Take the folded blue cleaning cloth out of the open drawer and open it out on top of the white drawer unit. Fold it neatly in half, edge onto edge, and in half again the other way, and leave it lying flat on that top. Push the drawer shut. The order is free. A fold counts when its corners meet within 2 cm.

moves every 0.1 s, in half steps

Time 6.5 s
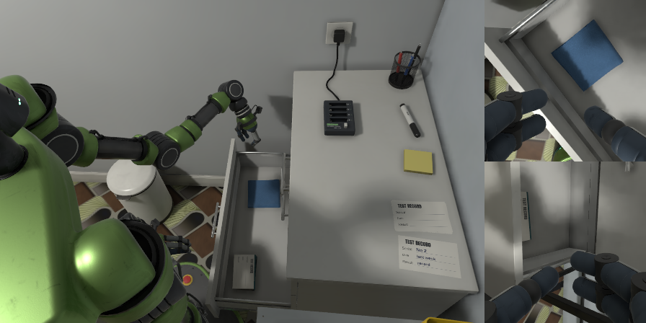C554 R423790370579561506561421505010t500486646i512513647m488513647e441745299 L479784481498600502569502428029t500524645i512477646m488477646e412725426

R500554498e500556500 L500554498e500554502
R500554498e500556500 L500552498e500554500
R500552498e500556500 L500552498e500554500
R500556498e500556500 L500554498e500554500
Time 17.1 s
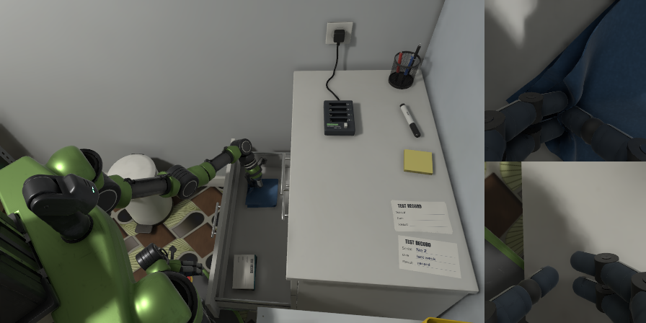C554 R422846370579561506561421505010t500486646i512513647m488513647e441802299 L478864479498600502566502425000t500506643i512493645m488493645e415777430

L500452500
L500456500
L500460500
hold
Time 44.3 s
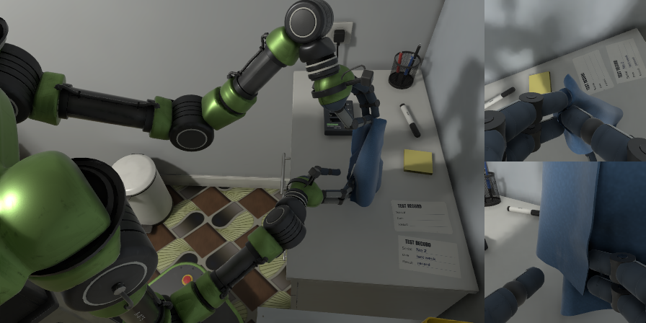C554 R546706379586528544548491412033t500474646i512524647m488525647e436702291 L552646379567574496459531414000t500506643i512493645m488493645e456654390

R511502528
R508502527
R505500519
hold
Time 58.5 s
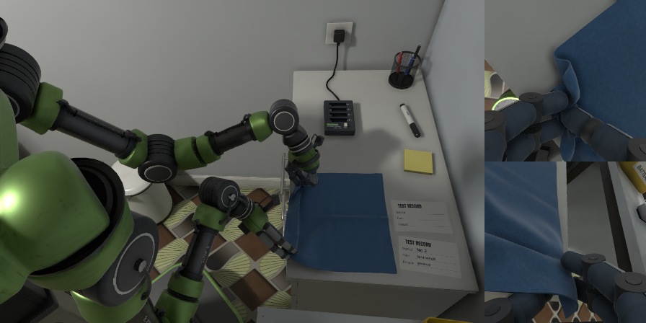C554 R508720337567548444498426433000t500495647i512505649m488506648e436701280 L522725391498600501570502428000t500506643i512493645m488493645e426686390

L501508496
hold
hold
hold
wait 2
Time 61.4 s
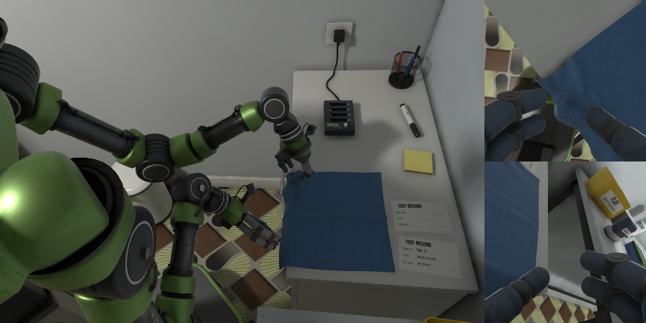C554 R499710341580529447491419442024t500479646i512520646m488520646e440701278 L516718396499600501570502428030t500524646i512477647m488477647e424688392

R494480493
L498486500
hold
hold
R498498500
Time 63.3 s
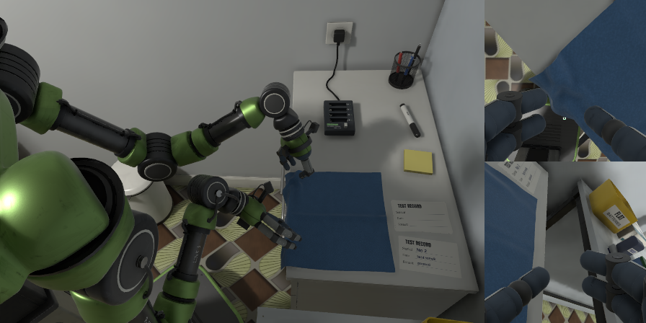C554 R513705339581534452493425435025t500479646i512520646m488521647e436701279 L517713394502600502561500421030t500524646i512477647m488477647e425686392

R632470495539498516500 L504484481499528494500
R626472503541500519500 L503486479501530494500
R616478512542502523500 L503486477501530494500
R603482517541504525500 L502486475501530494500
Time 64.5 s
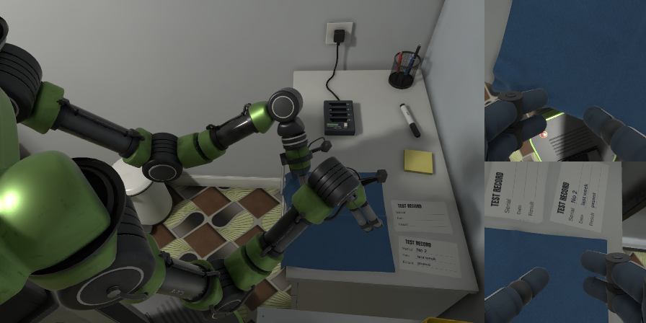C554 R558701350548586484504479402025t500479646i512520646m488521646e468698309 L519708380509600500516499401028t500523646i512478647m488478647e431683388

R545506541527516537500 L495496452504530499500
R539508542523518538500 L495496452504528499500
R531510542519520539500 L493498454504526501500
R524512540517520539500 L495498460502522501500t500499500i500501500m500501500
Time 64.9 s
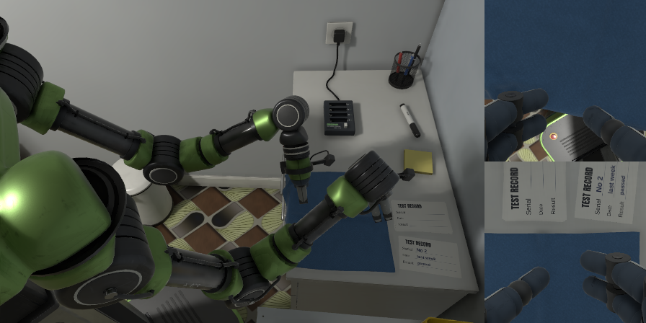C554 R565703357527596492498493400025t500479646i512520646m488521646e481693313 L519708372510600501500501400028t500523646i512478647m488478647e433682385

R516512533512516532500 L494498465502520501500
R510510526508512525500 L496498472502516500500
R504504516506508515500 L496498482
hold
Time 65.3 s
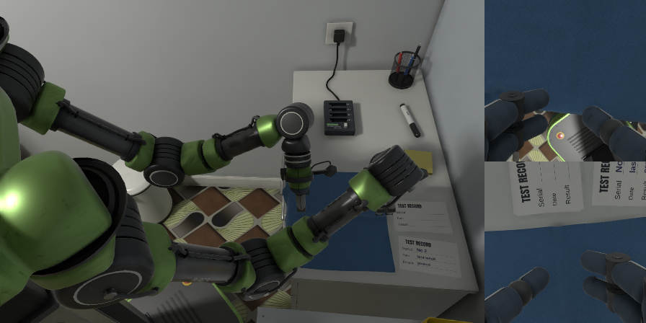C554 R567705361511599496490497400025t500479646i512520646m488521646e488689315 L519708367509600501491502400026t500522646i512479647m488479647e434681383

R497498503 L497498497
hold
hold
hold
R498516500499498502500 L494508501500500502500
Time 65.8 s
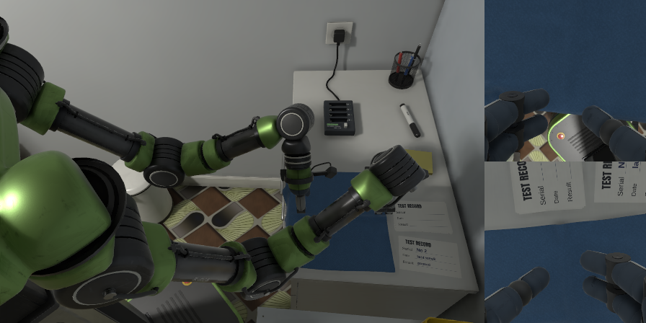C554 R567705362510599497490498401025t500479646i512520646m488521646e488688316 L519708367509600501490502401026t500522646i512479647m488479647e434681382

R499536502499498506500 L490516500501500504500
R499562504501498512500 L486526501502498508500
R499580504502498516500 L484532502500498508500
R499582504501498514500 L482534502500498510500
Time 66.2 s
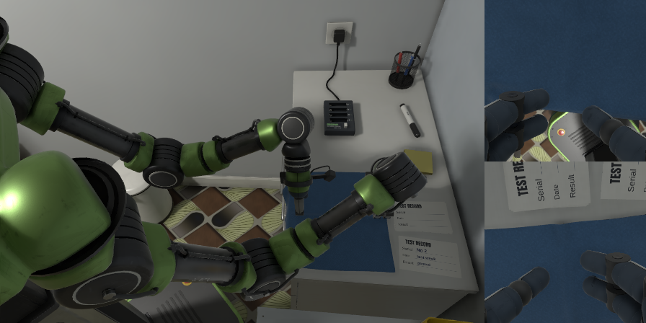C554 R567712362506600497491497400025t500479646i512520646m488521646e488689315 L518711367507600502490502400026t500522646i512479647m488479647e433681382

R499574502502498510500 L482534502500498508500
R499556502 L484530502502498508500
R498542500 L486524501501498506500
R496524501 L490516500
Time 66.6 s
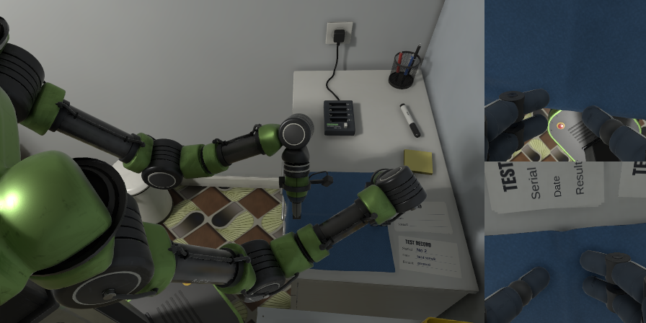C554 R567724363500600498492498400025t500479646i512520646m488521646e488689314 L515717367501600502492502400026t500522646i512479647m488479647e432682382

hold
hold
hold
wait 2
R498500499
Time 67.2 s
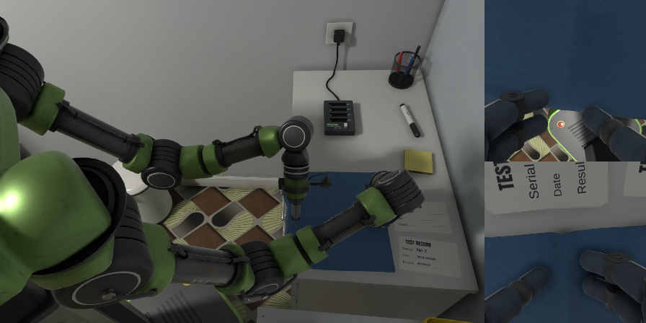C554 R567726363500600498492498400025t500479646i512520646m488521646e487689314 L515718367500600502492502400026t500522646i512479647m488479647e432683382

hold
R498502499
R498502500
hold
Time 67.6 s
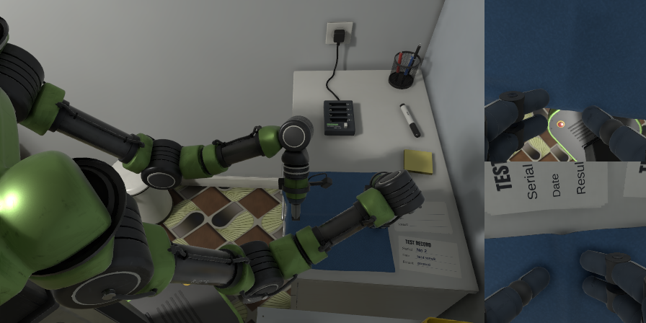C554 R567727363500600498492498400025t500479646i512520646m488521646e487689314 L515718367500600502492502400026t500522646i512479647m488479647e432683382

R498502500
R500500500
R504500499
R508500498
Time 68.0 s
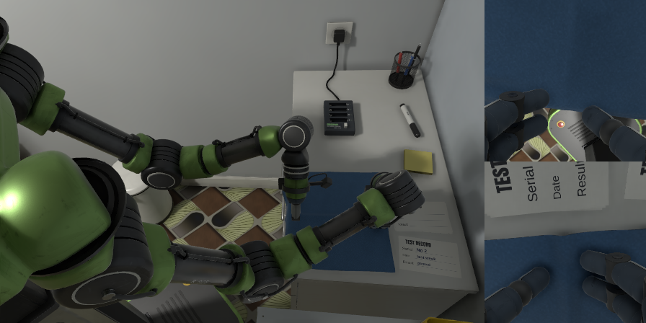C554 R568727363500600498492498400025t500479646i512520646m488521646e488689314 L515718367500600502492502400026t500522646i512479647m488479647e432683382

R512500499t500499500
R512500499
R512502499
Rt500499500
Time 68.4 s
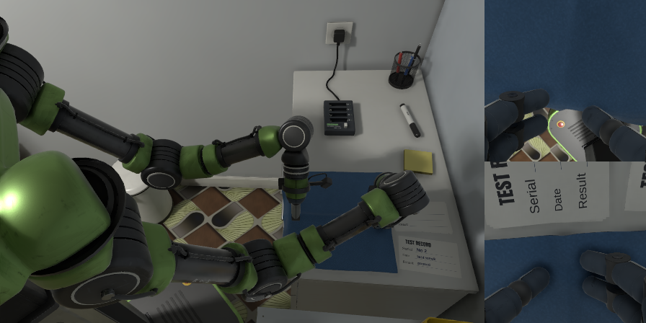C554 R570727362500600498492498400025t500479645i512520646m488521646e489688314 L515718367500600502492502400026t500522646i512479647m488479647e432683382

R506500499
hold
hold
hold
Rt500499500
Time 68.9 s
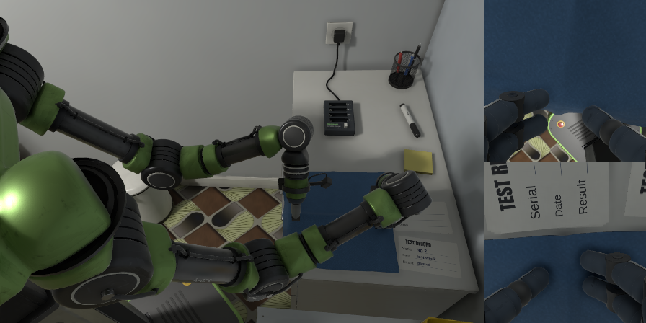C554 R571727362500600498492498400025t500478645i512520646m488521646e490688315 L515718367500600502492502400026t500522646i512479647m488479647e432683382

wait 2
L496510501
Rt500499501 L497522503500502500500
L497532505
L497536505
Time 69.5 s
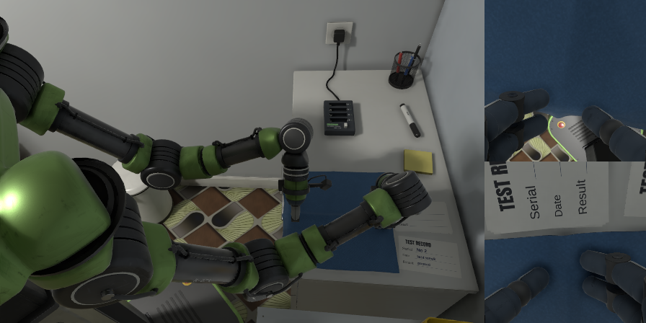C554 R571727362500600498492498400026t500478645i512520646m488521646e490688315 L515720367500600502491502400026t500522646i512479647m488479647e431683382

L499534502
L499528502
L498518500
hold
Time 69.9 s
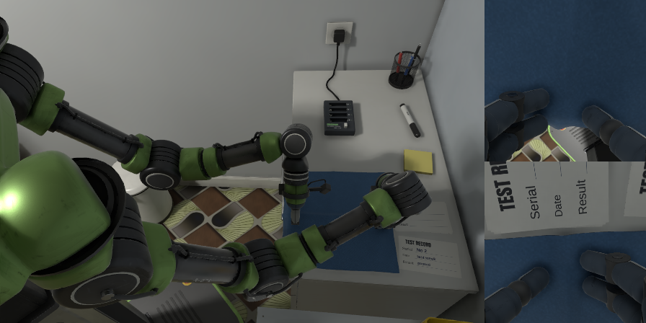C554 R571727362500600498492498400025t500478645i512520646m488521646e490688314 L515725368500600502491502400026t500522646i512479647m488479647e431683383

hold
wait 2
R498502500t500498500
L498502500
L498504500
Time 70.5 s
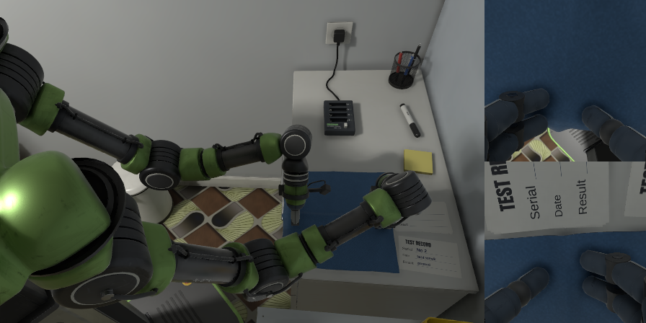C554 R571727362500600498492498400026t500478645i512520646m488521646e490688315 L515726368500600502491502400026t500522646i512479647m488479647e430684383

R496502501t500498501 L498506500
L498506500
R496504501 L496506501
L496506501
hold
Rt500498501
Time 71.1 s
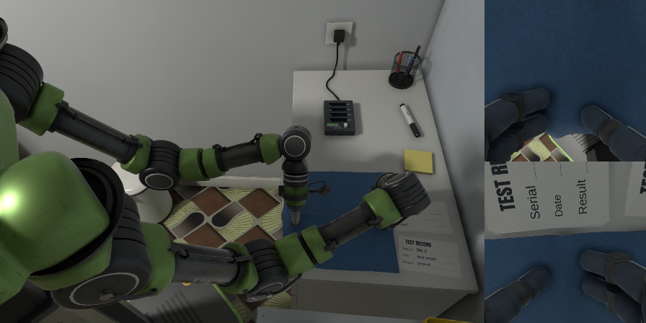C554 R571727362500600499492499400025t500479645i512520646m488521646e490688314 L515727367501600502491502400026t500522645i512479647m488479647e430684383

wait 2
Rt500504500i500496500m500495500 Lt500496500i500505500m500505500
hold
R498504499t500505500i500496500 Lt500496500i500505500m500505500
Rt500504500i500496500m500495500 Lt500496500i500505500m500505500
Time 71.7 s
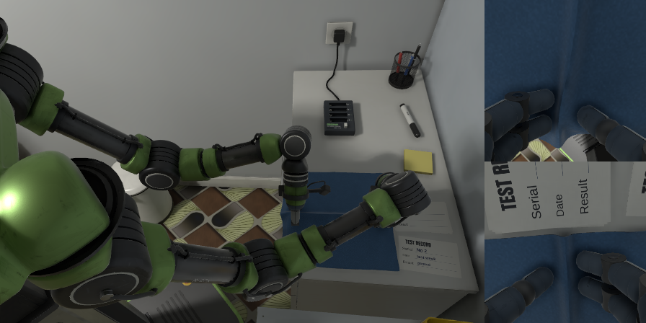C554 R571727363500600499492499400018t500482645i512517646m488517646e490688315 L515727368501600502491502400018t500518645i512483647m488483647e430684383

R498502499t500504500i500496500m500495500 L498502500t500496501i500505500m500505500
Rt500504500i500496500 Li500505500m500505500
Ri500496500m500495500 L496504501t500496500i500505500m500505500
R498504500t500503500i500496500m500495500 Lt500495500i500505500m500505500
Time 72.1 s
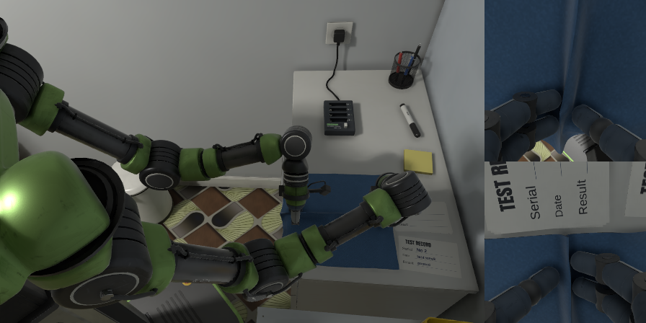C554 R571727362500600498492498400008t500487645i512513646m488512646e490688315 L515727368501600502491502400008t500514645i512489647m488489647e430684383

Rt500503501i500496500 Lt500495500i500505500m500505500
Rt500503501i500496500m500496500 Lt500496500i500505500m500505500
R496504499t500503501i500496501m500496501 Lt500496500i500505500m500505500
Rt500504500i500496500m500496500 L498504500t500496500i500505500m500505500
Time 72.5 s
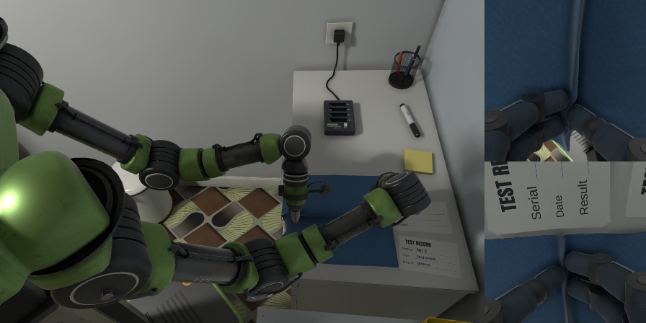C554 R571727363500600498492498400000t500491645i512508646m488507647e490688315 L515727368501600502491502400000t500509645i512494647m488494647e430684383

Rt500504500i500495500m500495500 Lt500495500i500505500m500505500
R498504499t500505500i500494500m500494500 Lt500498499i500502499m500502499
Rt500500499 Lt500493497i500506497m500506497
Rt500503499i500498499m500497499 Lt500489495i500509496m500509496
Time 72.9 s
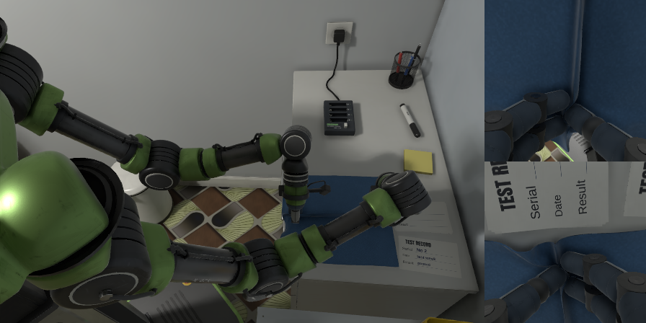C554 R571727362500600498492498400000t500491646i512504648m488505648e490688315 L515727368501600502491502400000t500508646i512495647m488495647e431683383

Rt500509497i500494497m500493497 Lt500487494i500511495m500511495
Rt500513495i500492496m500491496 L496504501
R496504501t500514494i500490496m500489495
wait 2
L496502501
R498496500e502490501 L496496501e500490502
R498482500e502476501 L496482501e500476502
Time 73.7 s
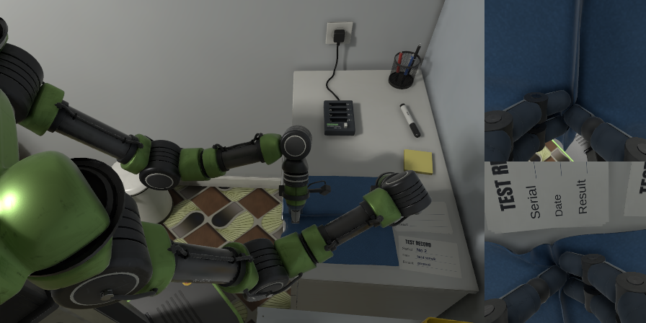C554 R571727362500600498492498400000t500492646i512504647m488505647e490688315 L515727368501600502491502400000t500508645i512495647m488495647e430683383

R498462500e502458501 L496462501i500510496e502460501
R498442499e504446501 L496442499m500510496e502448501
R496428499e505440503 L496430499e504440501
R496432499e505438503 L496432499e504440501
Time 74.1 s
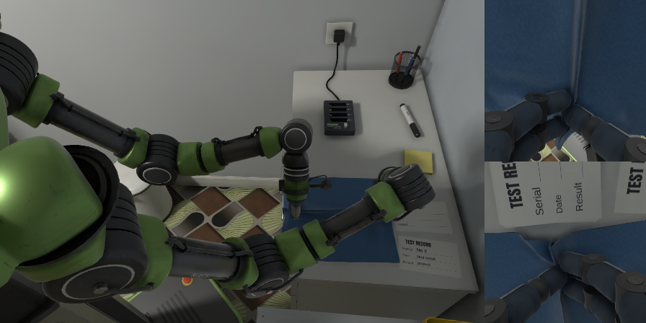C554 R571720362500600498492498400000t500493646i512504647m488505647e490681315 L515719368500600502491502400000t500508645i512496647m488496647e430677383

R498436500e505438503 L496436501e504440501
R498442500e505440503 L496442501e502440501
R498440500e505440503 L498442500e502440501
R498440500e504440501 L498442500e502440501
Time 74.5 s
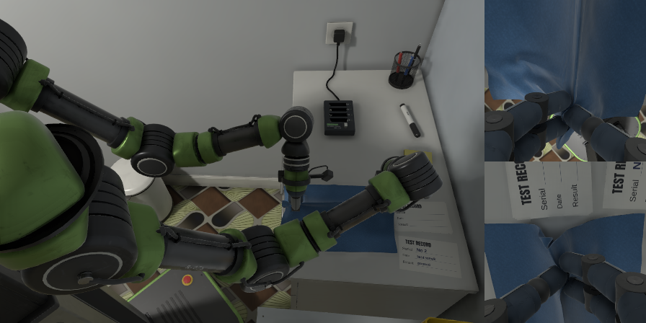C554 R571710362500600498492498400000t500493646i512504647m488505647e490671315 L515710368500600502491502400000t500508645i512496647m488496647e430667383

R496442501e502440501 L496444501e502440501
R496448501e502440501 L496448501e502440501
R496462501e502448501 L496462501e500448502
hold
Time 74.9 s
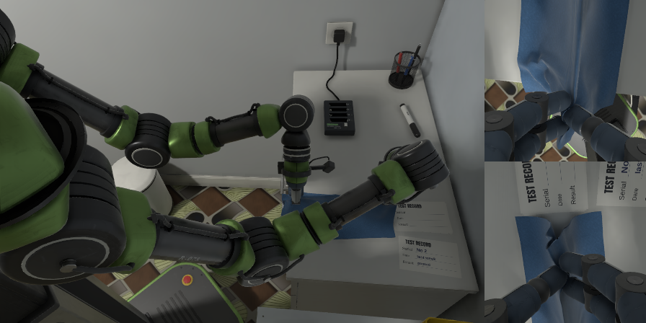C554 R571701362500600498492498400000t500493646i512504647m488505647e490662315 L515701368500600502491502400000t500508645i512496647m488496647e430658383

R498490500
hold
hold
R497478503 L497480503500502500500
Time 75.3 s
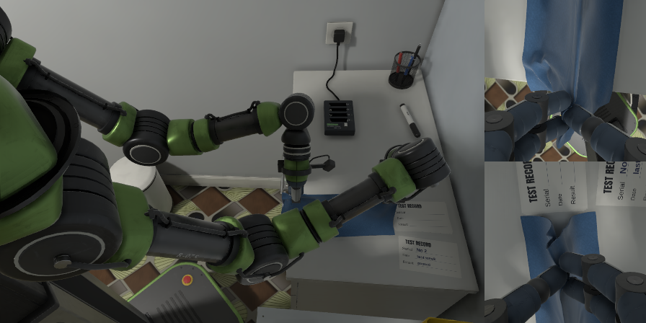C554 R571701362500600498492498400000t500493646i512504647m488505647e490660315 L515701368500600502491502400000t500508645i512496647m488496647e430656383

R496462509498502499500 L496462509
R497446521 L497446521
R501444537499504496500 L501444537500502500500
R508456560499502496500 L506456560
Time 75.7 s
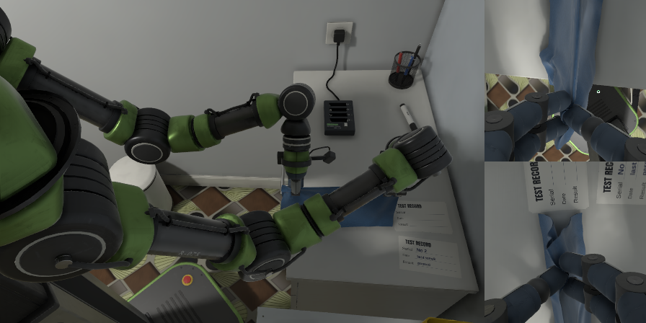C554 R571694365501600497491497400000t500493646i512504647m488505647e491659316 L515694370500600502490502401000t500508645i512496647m488496647e431655384

R515472579499502494500 L515472579
R518486592 L518488592
R519494598499500494500 L519494598
R520496600 L520498600
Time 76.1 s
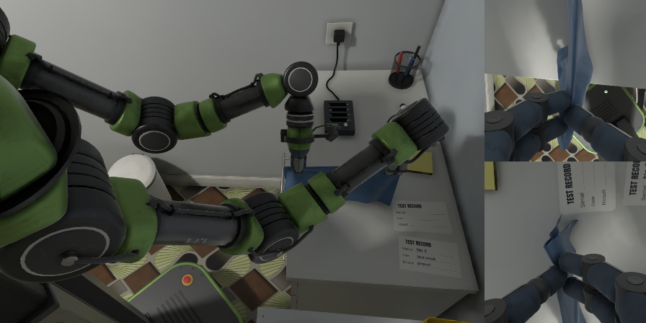C554 R574691378503600496490497401000t500493646i512504647m488505647e495654324 L518691384500600502489502401000t500508645i512496647m488496647e435652389

R517498599501500494500 L520498600
R519498598 L520498600
R517498599501500494500 L520498600
R519498598501500494500 L520498600
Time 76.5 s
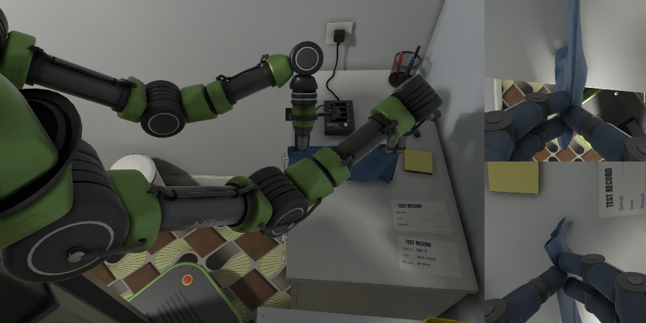C554 R577691395505600496490497401000t500493646i512504647m488505647e500646333 L522691400500600502489502401000t500508645i512496647m488496647e440646397

R519498598501500494500 L520500600
R519498598501500494500 L520498600
R519498596 L519498596
R513498581501500496500 L515498581
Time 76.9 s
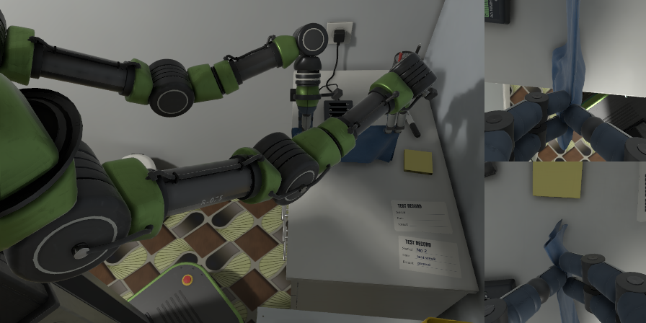C554 R581692411508600496490497401000t500493646i512504647m488505647e505634343 L526691416500600502489502401000t500508645i512496647m488496647e445638405

R508496562501500496500 L510498561
R502496534 L503498538
hold
R497496503
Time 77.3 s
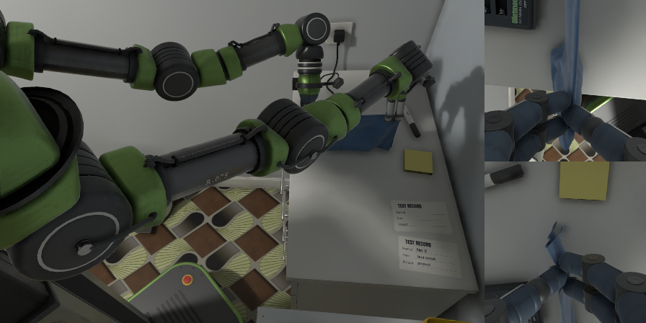C554 R583692419509599496490497401000t500493646i512504647m488505647e508623349 L527691424500600502489502401000t500508645i512496647m488496647e448632410

L496496499500500500500
hold
hold
hold
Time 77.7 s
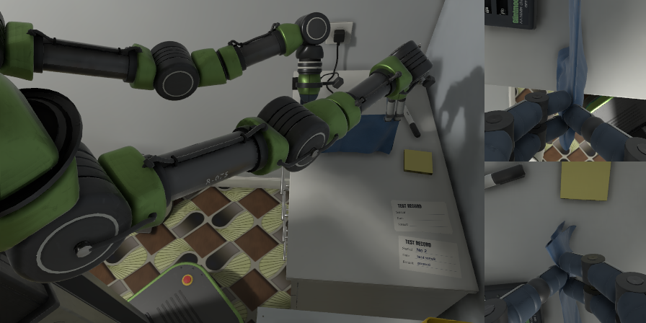C554 R583692419510599496490497401000t500493646i512504647m488505647e509622349 L527691424500600502489502401000t500508645i512496647m488496647e448632410

hold
hold
hold
L496498499
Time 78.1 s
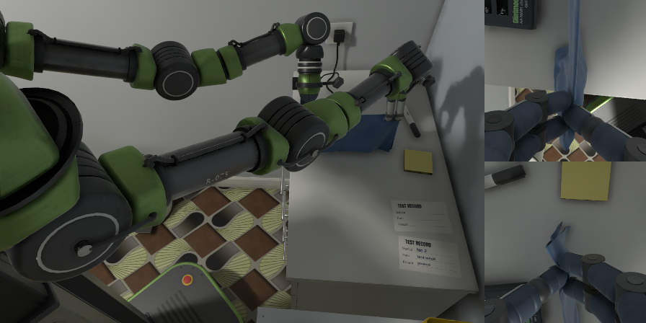C554 R583692419510599496490497401000t500493646i512504647m488505647e509622349 L527691424500600502489502401000t500508645i512496647m488496647e448632410

hold
hold
hold
hold
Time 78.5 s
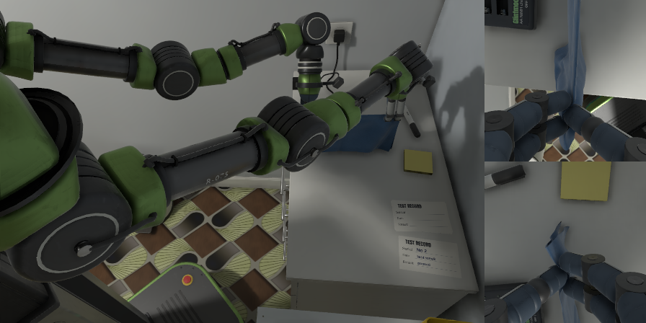C554 R583692419510599496490497401000t500493646i512504647m488505647e509622349 L527691425500600502489502401000t500508645i512496647m488496647e448632410

hold
hold
hold
hold
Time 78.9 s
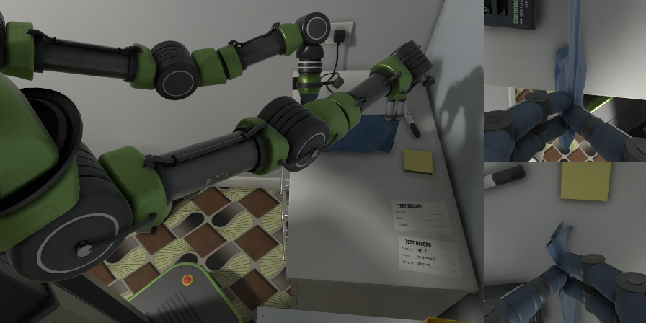C554 R583692419510599496490497401000t500493646i512504647m488505647e509622349 L527691425500600502489502401000t500508645i512496647m488496647e448632410

hold
hold
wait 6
R493508489 L494508493
R492518483 L494520485
